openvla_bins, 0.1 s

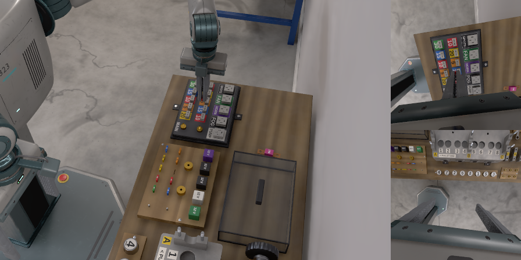R -303 169 857, 0 64 77, -32 73 -60, 128. L 22 -105 1421, -1 64 77, 98 17 -13, 4. Camera 1085, 0 -64 -77

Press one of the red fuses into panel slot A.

128 128 128 128 128 128 255 132 117 138 128 128 128 1
